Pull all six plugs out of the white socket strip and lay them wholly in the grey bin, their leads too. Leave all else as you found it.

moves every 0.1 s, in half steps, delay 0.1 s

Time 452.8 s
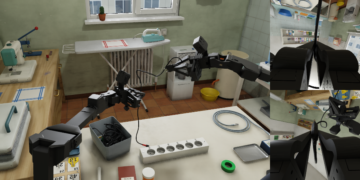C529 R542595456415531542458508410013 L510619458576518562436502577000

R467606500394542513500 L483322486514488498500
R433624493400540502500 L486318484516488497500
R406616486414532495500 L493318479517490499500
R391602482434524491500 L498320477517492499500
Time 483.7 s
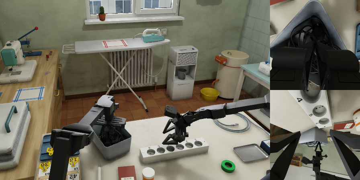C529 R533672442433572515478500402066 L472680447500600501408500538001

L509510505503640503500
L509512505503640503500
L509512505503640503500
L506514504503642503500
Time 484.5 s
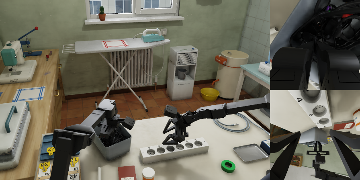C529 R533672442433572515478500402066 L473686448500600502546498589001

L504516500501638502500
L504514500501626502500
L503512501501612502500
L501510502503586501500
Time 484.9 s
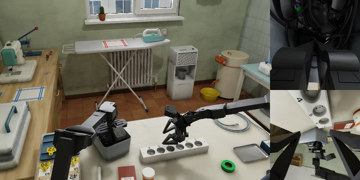C529 R533672442433572515478500402066 L474689447500600502595499533001

L499506503503562501515
L499502503503536501500
hold
hold
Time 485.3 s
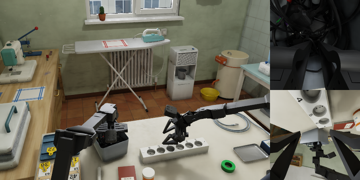C529 R533672442433572515478500402066 L474690447500600502600500505015

L496490502
L495466502
L489434505502498499503
L485388511504496498500
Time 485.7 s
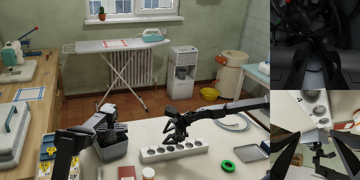C529 R533672442433572515478500402066 L474690447500600500600500505016

L481344520510488498517
L476310524521474493500
L472292526533458490531
L466286527543444483500
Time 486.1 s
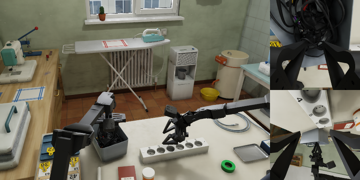C529 R533672442433572515478500402066 L471671449501600503599499516042

L462294528545434479524
L463318526543440478500
L469350519537452481500
L483390510527472488500
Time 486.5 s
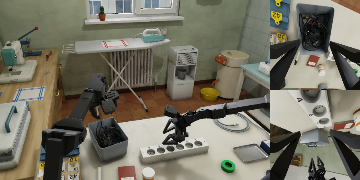C529 R533672442433572515478500402066 L465648453505597522587485547066

L491420504
hold
L499450498
L499456498512498497492
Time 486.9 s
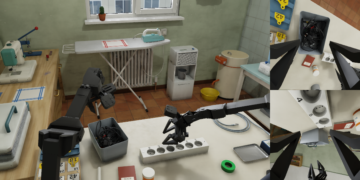C529 R533672442433572515478500402066 L464643454506596527584481551066

L506474504510496498500
L516498510505494498484
L527526516501492497500
L539558522495492498487
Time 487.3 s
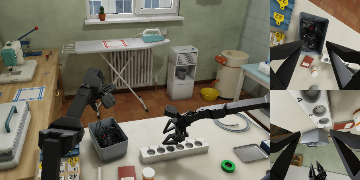C529 R533672443433572515478500402066 L465645455506596528582480554047

L544578528493490499500
L542580529493490499491
L537566529497492497500
L530548526499492498500
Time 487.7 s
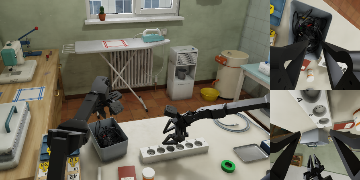C529 R533672442433572515478500402066 L472660459505598521579484559030

L521524521
hold
L507488510504500498500
hold
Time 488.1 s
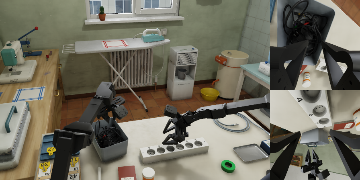C529 R533672443433572515478500402066 L474665461504598520577484561030

hold
L490478507507510501500
L476472509511522504500
L454464514515538509500
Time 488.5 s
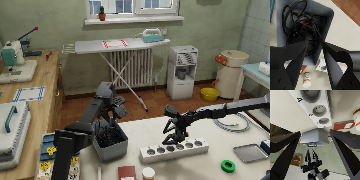C529 R533672443433572515478500402066 L474665461504598520581485557030

L431454516519550513500
L416446519520556515500
L412446518518556516500
L423456515513546514500
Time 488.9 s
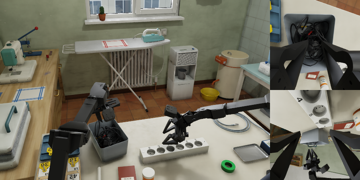C529 R533672443433572515478500402066 L462665464503597523595490528030

L441462511509534511500
L467464509509520505500
hold
hold
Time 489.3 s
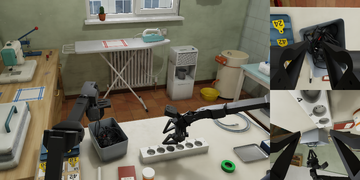C529 R533672443433572515478500402066 L455665465502597524599495513030

L500464504
L500468504
L497486508506500499500
L492506510504500500500
L491528513
L489548514500498500500
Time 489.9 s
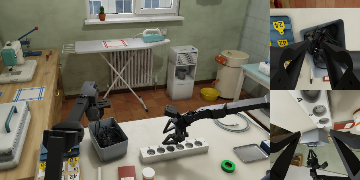C529 R533672443433572515478500402066 L455666466502597525599495512030

L491552515
L494546516
L497528512
hold
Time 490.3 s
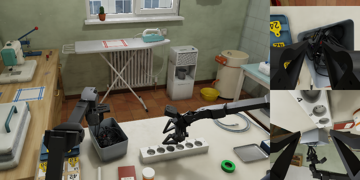C529 R533672443433572515478500402066 L454675468502597524599495513030

hold
L497492503504500498470
hold
L497490503
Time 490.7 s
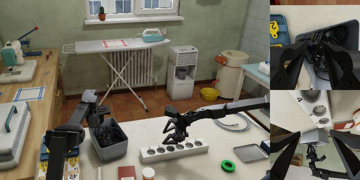C529 R533672443433572515478500402066 L454677468502597524599495513023

hold
hold
hold
hold
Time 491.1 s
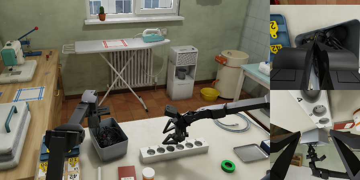C529 R533672443433572515478500402066 L454677468502597524599494513000

hold
hold
hold
L499488503503484497500
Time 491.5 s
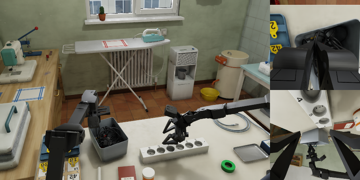C529 R533672443433572515478500402066 L454677468502597524599494513000

L501488502500464491500
L503488501498434486500
L506490499495412480500
L512486501495388476500
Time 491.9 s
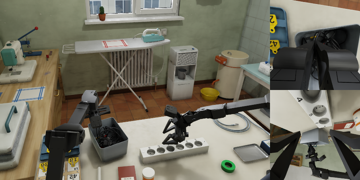C529 R533672443433572515478500402066 L454678468502598522593490536000

L515486500495374474500
L515486500494364472500
L513486499493362475500
L513484499493362475500
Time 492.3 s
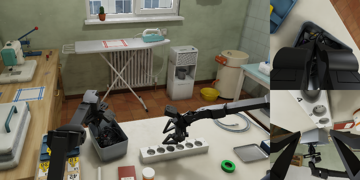C529 R533672443433572515478500402066 L455679467502598518541483590000

L513484499492360477500
L514484498493362479500
L517486499494360481500
L515490500496360482500
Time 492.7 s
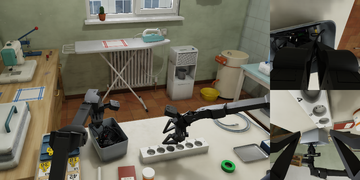C529 R533672443433572515478500402066 L456679466501599512460489591000

L513494500497358484500
L510496502500360485500
L506498504500360485500
L506498504500360485500
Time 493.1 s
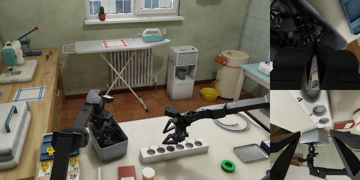C529 R533672443433572515478500402066 L458681465501600509405498530000

L506502504500360487500
L506502504500358487500
L506502504499358487500
L506504504499358487500
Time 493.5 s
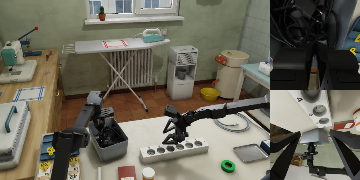C529 R533672443433572515478500402066 L458683465501600508414505449000

L506504504499358487500
L509500505499358489500
L510500507500360491500
L510500507500360491500
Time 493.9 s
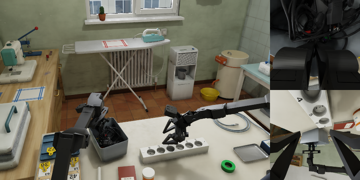C529 R533672443433572515478500402066 L458686465501600506481506402000

L509500505500362491500
L507500506501370493500
L507498506502386495500
L507496506502412495500
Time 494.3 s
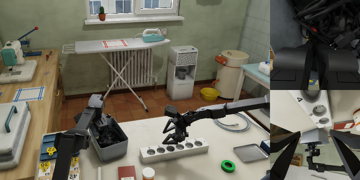C529 R533672443433572515478500402066 L458689464500600504558503418000

L507492506503436497516
L506488508505464498500
hold
hold
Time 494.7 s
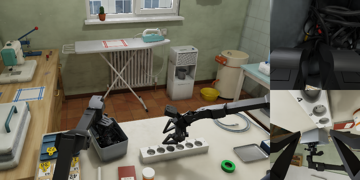C529 R533671443433572515478500402066 L459690464500600503583502444014

L504482505
L507460497
L511430486506502499500
L516384473508506498500
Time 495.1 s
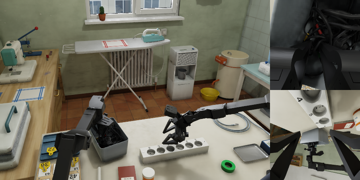C529 R533671443433572515478500402066 L459690464500600503583501445015

L523336463513518499509
L526322460515550500500
L526336460515584504517
L524362461514614507500
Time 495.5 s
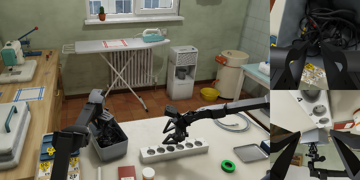C529 R533671443433572515478500402066 L461673459501600505574503432029

L522380461515628509512
L520388462516636510500
L520390462517640512511
L521392460517640512500
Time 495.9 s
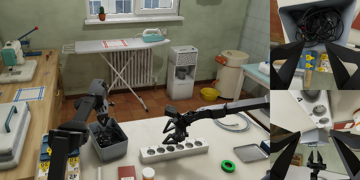C529 R533671443433572515478500402066 L464660453501600509508508401049

L521396460516638515509
L520400462516626515500
L517406466515612513503
L513418470514588511500
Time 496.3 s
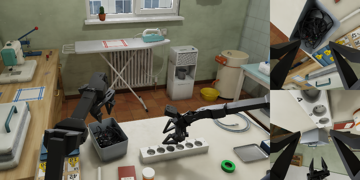C529 R533671443433572515478500402066 L468649448502599512435510425066

L508430474512564508500
L503442483511538504500
hold
hold
